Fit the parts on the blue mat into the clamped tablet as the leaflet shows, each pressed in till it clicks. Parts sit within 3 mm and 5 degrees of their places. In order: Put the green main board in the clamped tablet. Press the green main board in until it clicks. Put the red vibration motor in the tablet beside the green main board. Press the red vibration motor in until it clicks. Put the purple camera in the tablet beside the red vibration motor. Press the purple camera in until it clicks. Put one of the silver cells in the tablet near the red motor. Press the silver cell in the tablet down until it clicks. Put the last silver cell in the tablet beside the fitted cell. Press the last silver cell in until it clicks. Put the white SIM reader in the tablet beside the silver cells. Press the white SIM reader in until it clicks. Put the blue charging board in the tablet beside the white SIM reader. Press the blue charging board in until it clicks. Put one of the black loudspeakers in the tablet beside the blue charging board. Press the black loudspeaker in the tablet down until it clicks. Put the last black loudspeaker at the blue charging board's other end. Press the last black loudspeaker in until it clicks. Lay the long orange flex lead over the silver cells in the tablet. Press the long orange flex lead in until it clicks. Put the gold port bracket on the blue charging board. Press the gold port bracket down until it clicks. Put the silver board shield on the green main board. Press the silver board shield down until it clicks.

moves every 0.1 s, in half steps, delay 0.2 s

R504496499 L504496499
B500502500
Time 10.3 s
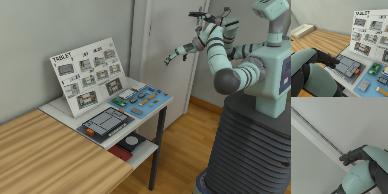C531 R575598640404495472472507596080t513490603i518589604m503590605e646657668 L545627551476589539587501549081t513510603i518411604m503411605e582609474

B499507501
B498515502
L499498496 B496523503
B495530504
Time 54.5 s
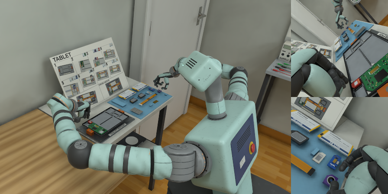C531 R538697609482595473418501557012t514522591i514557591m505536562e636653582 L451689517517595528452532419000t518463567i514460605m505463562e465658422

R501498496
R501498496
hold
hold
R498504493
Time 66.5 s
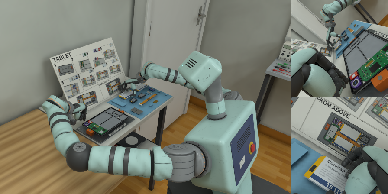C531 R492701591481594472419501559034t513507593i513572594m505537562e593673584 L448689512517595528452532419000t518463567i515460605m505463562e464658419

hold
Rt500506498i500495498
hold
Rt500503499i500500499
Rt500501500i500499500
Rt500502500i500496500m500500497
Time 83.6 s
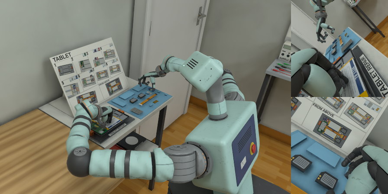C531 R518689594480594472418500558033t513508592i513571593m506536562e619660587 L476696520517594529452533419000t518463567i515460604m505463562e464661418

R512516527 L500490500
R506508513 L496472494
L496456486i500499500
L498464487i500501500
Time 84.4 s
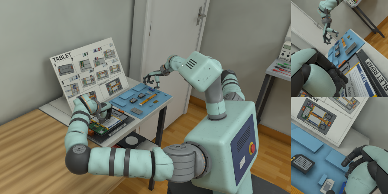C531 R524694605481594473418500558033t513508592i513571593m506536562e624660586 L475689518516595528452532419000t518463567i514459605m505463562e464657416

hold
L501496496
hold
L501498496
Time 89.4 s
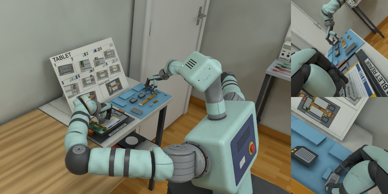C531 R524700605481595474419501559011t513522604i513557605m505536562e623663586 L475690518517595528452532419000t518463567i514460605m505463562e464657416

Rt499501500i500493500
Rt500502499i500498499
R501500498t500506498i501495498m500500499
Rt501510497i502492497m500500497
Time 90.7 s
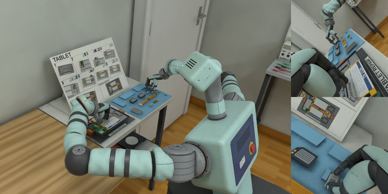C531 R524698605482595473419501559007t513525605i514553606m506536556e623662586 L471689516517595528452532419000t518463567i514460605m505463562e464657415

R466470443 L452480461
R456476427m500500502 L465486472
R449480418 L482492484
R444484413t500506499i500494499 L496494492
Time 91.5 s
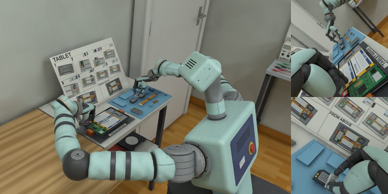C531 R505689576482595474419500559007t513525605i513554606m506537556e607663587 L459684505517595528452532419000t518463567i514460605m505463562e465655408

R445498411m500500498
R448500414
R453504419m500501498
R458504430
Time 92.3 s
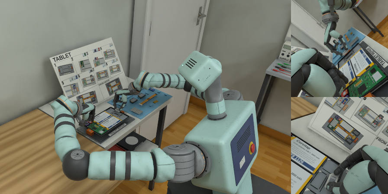C531 R483691541482595474419501559008t513525604i514554605m506538553e574667578 L458684505517595528452532419000t518463567i514460605m505463562e465654408

R497506491500498500500t501505499m500499503
Rt500505499
Rm500500503
hold
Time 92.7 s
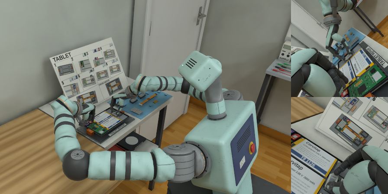C531 R481693538482595474419501558008t513525604i513554606m506537554e570669575 L459684505517595528452532419000t518463567i514460605m505463562e465654408

hold
hold
R502498501 L504498501
R503498503 L503498503
hold
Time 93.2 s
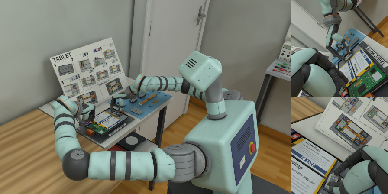C531 R481693538482595474418501558008t512525604i513554606m506537556e570669575 L459684505517595528452532419000t518463567i514460605m505463562e465654408

hold
hold
R504500499497506503500
R504504499492510506500
R504504499492510506500
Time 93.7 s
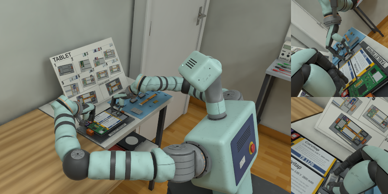C531 R481694538482595474418501558008t512525604i513554606m506537556e570669575 L459684506517595528452532419000t518463567i514460605m505463562e465654408

R504502501494508504500
hold
R503498499
hold
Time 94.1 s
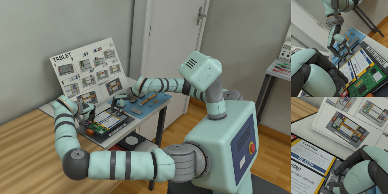C531 R481695538476592470423501564008t512525604i513554606m506537556e572671576 L459684506517595528452532419000t518463567i514460605m505463562e465654408

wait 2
Rm500500501
R502496501t500503499i500498499m500500502
R502494501t501498500i500502500m500499503
R502488501t501495500i500505500m500499504 L505496504
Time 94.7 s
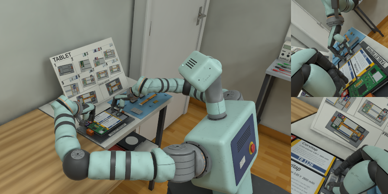C531 R481695538476592470423501564008t512525604i513554606m506537557e572671576 L459684506517595528452532419000t518463567i514460605m505463562e465654408

R508478509t500495500i500505500 L521498526
R517468520 L540500553
R530468543500498500500m499500502 L554502574
R544472565 L559506584
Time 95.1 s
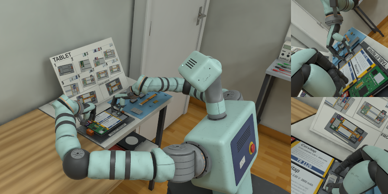C531 R482693539476592470423501564013t513521604i513557606m506536561e572670576 L460684508517595528452532419000t518463567i514460605m505463562e464655410

R551480577500498500500 L562510587
R553486582503498499500m500501500 L560514582
R553488582503498499500 L549522564
R554490580501496498500 L534528545
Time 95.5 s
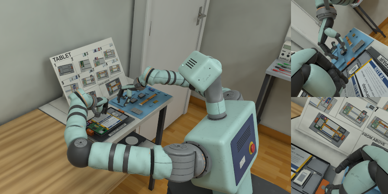C531 R490687552477592470422501563015t513520604i513559605m505536562e584667582 L472687526517595527452532419000t518463567i514460605m505463562e465656425

R554494580 L518528523
R551496582503498499500 L506522506
R551498582 L503518499
R554500580503498499500 L501516496
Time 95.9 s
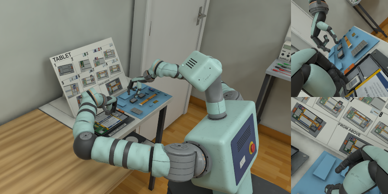C531 R501686571478593470421501561015t513520604i513559605m505537562e601664586 L479693537517595527452532419000t518463567i514460605m505463562e467659434

R554502580503498499500 L501514496
R551504582503498499500 L501518498
R547508581503498499500 L501524498
R545512576503498499500 L501526498
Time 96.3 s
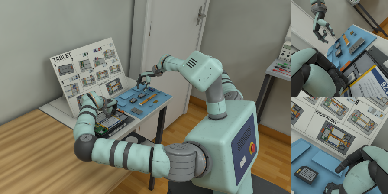C531 R513687589479593471420500560015t513520604i513559605m505537562e614661587 L480695537517595528452533419000t518463567i514459605m505463562e467661434

R538514563 L500526500
R531516552501498498500 L502524501i500502499
R521518538 L502508501
R512516523503500499500 L500490500i501503499
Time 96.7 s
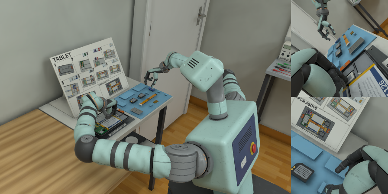C531 R523689606480594472419500558015t513520604i513559605m505537562e622660586 L480696537517594529452534419000t518463567i514458605m505463562e467662434

R506508508 L496470492i501505498
L494454486i500502499
L499466485i500499500
L501486492
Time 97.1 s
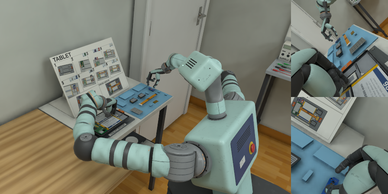C531 R526694612481594472418501558015t513520604i513559605m505537562e623661586 L479694537517595527452532418000t518463567i515461604m505463562e466660434

Li500498501
hold
hold
hold
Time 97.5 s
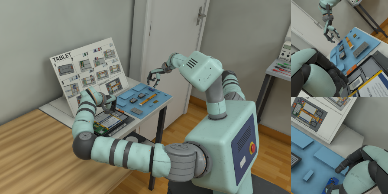C531 R526693612481594473418500558015t513520604i513559605m505537562e624661586 L478690535517595528452532419000t518463567i515460604m505463562e466658433

Li500501500
R500496494 L500496494
hold
L501498496
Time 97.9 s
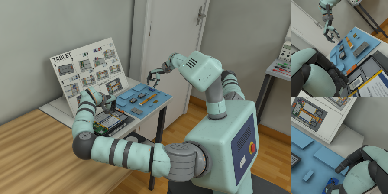C531 R526693612481594473418500558015t513520604i513559605m505537562e624661586 L478690535517595528452532419000t518463567i515460605m505463562e466658433

hold
Li500499500
Rt500499500i500501500
Rt500494501i499508501
Rt500483502i499518501
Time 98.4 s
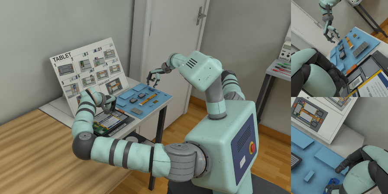C531 R526693611481594473418500558015t513520604i513559605m505537562e624661586 L478690535517595528452532419000t518463567i515460604m505463562e466658432

Rt500475500i500525499 Li499499501
Rt500476497i500522497
Rt500485497i501513497
hold
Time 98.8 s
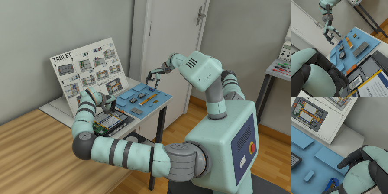C531 R526693611481594473418500558039t512504606i512576607m505537562e624661586 L478690535517595528452532419000t518463567i515461604m505463562e466658432

hold
hold
Ri500498501
R501498498t500506501i499490498
R501502498t501509500i500484491
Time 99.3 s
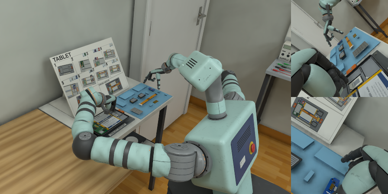C531 R526693611481594473418500558061t512489603i513589604m505537562e624661586 L478690535517595528452532419000t518463567i515460604m505463562e466658433

R503504499t500512495i500486489
R503504499t500513488i501489489
R501504498t500511487i500497494
R501506496t500507491i500497497
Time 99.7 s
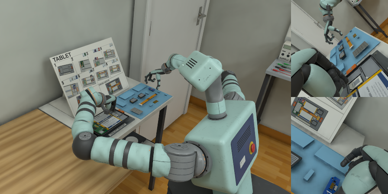C531 R526694612481594473418500558040t513501602i513572595m505537562e624661586 L478690535517595528452532419000t518463567i515460604m505463562e466658433

R501506496t500501500i500498499
R501504498t500499500i500498500
R501502498t500501499
R501502498t500504498i500497500m500500499
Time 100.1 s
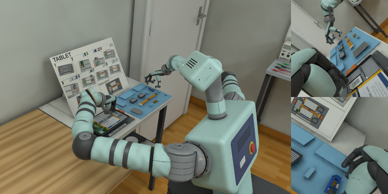C531 R526696612481594473418500558030t513509593i513567591m505537562e624662585 L478690535517595528452532419000t518463567i515460604m505463562e466658433

R501510498t500502499i500499500m500499500
R503520497501500498500i500498500
R503518497t500501499i500502500m500500501
R501512498
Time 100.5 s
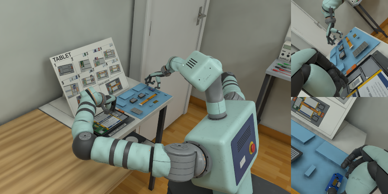C531 R526699612481594473418500558027t513511591i513565591m505536562e624663585 L478690535517595528452532419000t518463567i515460604m505463562e466658433

hold
R501498496
R501496496
hold
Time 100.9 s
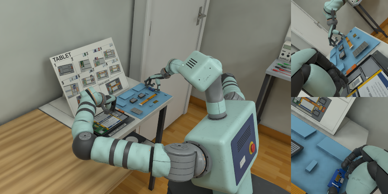C531 R526702612482594473418501558027t513512590i513567591m505537563e624665585 L478690535517595528452532419000t518463567i515460604m505463562e466658433

Rt500502500i500497500
Rt500504500i500495500
hold
Rt501503500i501495500
Rt500498500i500499500
Rt500501500i500498499m500500499
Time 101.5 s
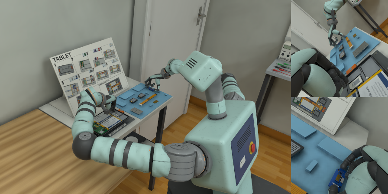C531 R526702612482594473418501558022t513515590i514563591m505537563e624665585 L478690535517595528452532419000t518463567i515460604m505463562e466658433

Rt499502499i500497499m500500497
Rt500503499i500496499
Rt500504499m500500497
Ri501495499m500500497
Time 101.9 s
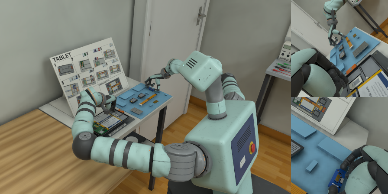C531 R526702612482594473418501558022t513515591i514562591m505537561e624665585 L478690535517595528452532419000t518463567i515460604m505463562e466658433

Rt500504499
Rm500500497
hold
R501498498
Rm500500498
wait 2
R497486495m500501498 L485492474
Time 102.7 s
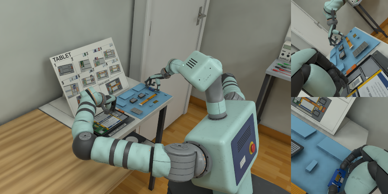C531 R527702612482594473418501558022t514515591i514562591m505537555e624665585 L478690535517595528452532419000t518463567i515460604m505463562e466658433

R495474490 L470486450
R484468472t500503499 L460482435
R474470452t500501499i500497499m500500501 L456480429
R464474436m500499502 L458482430
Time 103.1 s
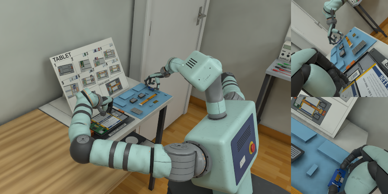C531 R525698609482594473418501558022t514515591i514562592m505538553e623663586 L472688526516595528452532419000t518463567i515460604m505463562e465657424

R455478424m500499503 L460482435
R450482414t500502499i501496499 L467486447
R447486409m500500501e444522503 L476490463
R445490409t500503500i501495499m500500499 L488492479
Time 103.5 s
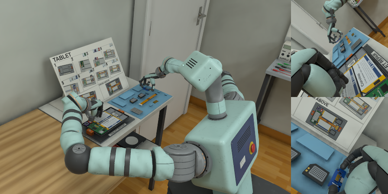C531 R517694596482595473419501558022t514515590i514562591m505537555e619663586 L464685513516595528452532419000t518463567i515460604m505463562e464655415

R444492408t500503499m500501498
R444494406t500504499i500494498
R446496407m500501498
R447498409
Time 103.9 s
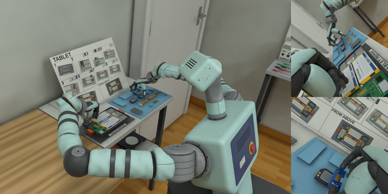C531 R504693575482595473419501558022t514515591i514562592m505537554e606666587 L462684510517595528452532419000t518463567i515460604m505463562e464655411

R449500412
R453502418
R458504428
R467506441
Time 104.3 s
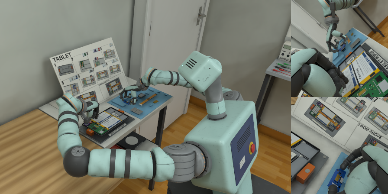C531 R492693556482595473419501558022t514515591i514562592m505538553e589669583 L462684510517595528452532419000t518463567i515460604m505463562e464655411

R473508453499500502500t500503499i501495499
R481510467i501496499
R490510480t499501499i500497499m500499502
R497506491i500497499
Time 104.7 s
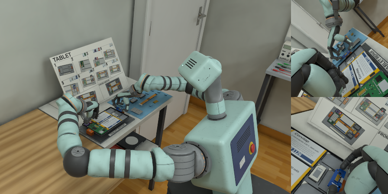C531 R485695543481594473419501558022t514515591i514562592m505538553e576671578 L462684510517595528452532419000t518463567i515460604m505463562e464655411

Rm500499503
hold
hold
hold
hold
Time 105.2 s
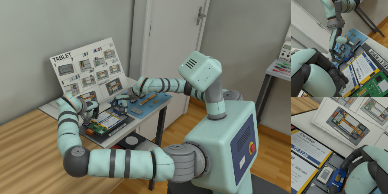C531 R483697542481594473418501558022t513515591i514562592m505537556e574672577 L462684510517595528452532419000t518463567i515460604m505463562e464655411

R504496501 L504498501
hold
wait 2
R504502499497500503500
R504504499494502504500
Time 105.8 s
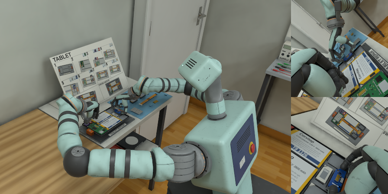C531 R484697542481594473419501558022t513515591i514562592m505537556e575672577 L462684510517595528452532419000t518463567i515460604m505463562e464655411

R504504501494502504500
R504504501497502503500
hold
R503498499499500502500
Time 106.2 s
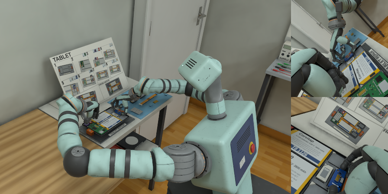C531 R484698542479593470419500559022t513515591i514562592m505537556e576674578 L462684510517595528452532419000t518463567i515460604m505463562e464655411

hold
hold
Rm500500501
R503496499t500501500i500499500m500500501
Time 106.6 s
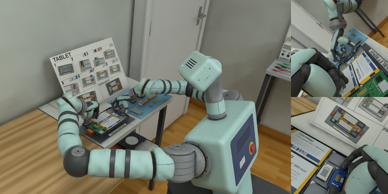C531 R484699542477592469419500559022t513515591i514562592m505537556e577675578 L462684510517595528452532419000t518463567i515460604m505463562e464655411

R503494499t500499500i500501500m500500499
R502488501t500498500i500502500m500500499
R504476506t499497500i500503500
R510464516501500498500t500499500i500503500m500500503 L507496504
R523462539m500500504 L522498528
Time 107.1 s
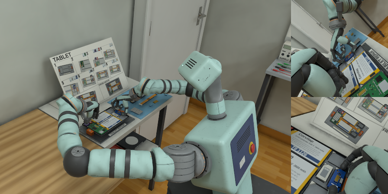C531 R484698542477592469419500559023t513514591i514563592m505537556e577674578 L462684510517595528452532419000t518463567i515460604m505463562e464655411

R535468562503498499500m500500505 L539500555
R542480579503498499500 L552504574
R544490584503500497500m500500502 L560508582
R543500581503500497500 L561510585
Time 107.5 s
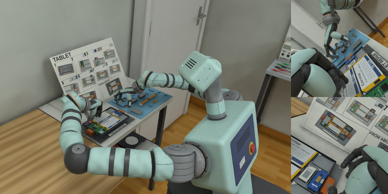C531 R488691550479593470419500559025t513513591i514566592m505537560e583669581 L466684516517595528452532419000t518463567i515460604m505463562e464655417

R539508576503498497500m500500501 L558514582
R533514561 L548522566
R526518548503500499500 L535528547
R517520531 L518526523
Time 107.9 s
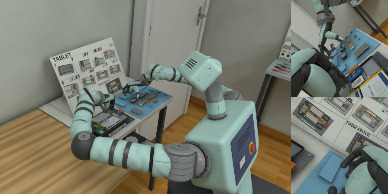C531 R497691569481594472418501558025t513513591i514566592m505537562e596667585 L479688535517595527452532419000t518463567i515460604m505463562e466657433

R510522514 L505522504
R505512504 L501518496
L501516496
L501514496
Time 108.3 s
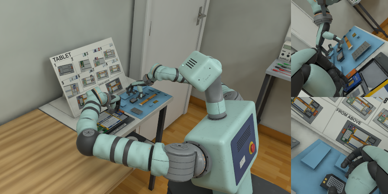C531 R501697576481594472418501558025t513513591i514566592m505537562e602669586 L483694542517595527452532419000t518463567i515460604m505463562e468660439

L501520496i500501500
L501524498
L501528498i500501500
hold
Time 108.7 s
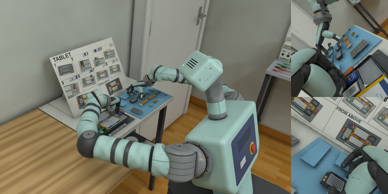C531 R502697576481594473418500558025t513513591i514566592m505537562e602669586 L483696542517594529452533419000t518463567i514460605m505463562e468661439

L502524501i500501500
L504508501i500501500
L502490501
L498470493
